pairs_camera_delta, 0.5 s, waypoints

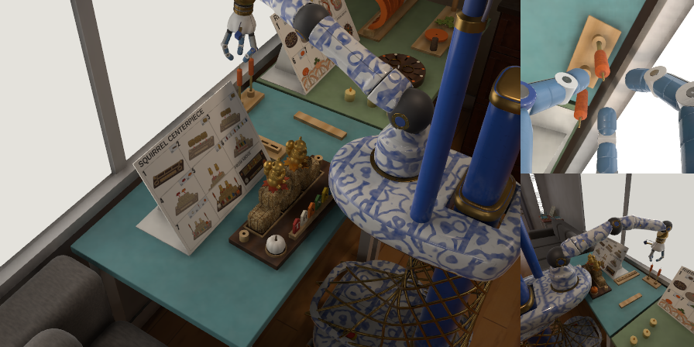R -67 -376 1965, -10 76 65, -81 -44 39, 35, tips 0 -26 147, 22 13 146, -23 13 146. Base. Camera 1320, -1 -72 -70

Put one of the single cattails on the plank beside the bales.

position x=-1 y=+53 z=+56 rotation rx=+0.3 ry=-0.4 rz=+0.8 grip=+1 thumb thumb_x=+0 thumb_y=+0 thumb_z=+0 index index_x=+0 index_y=+0 index_z=+0 middle middle_x=+0 middle_y=+1 middle_z=+0
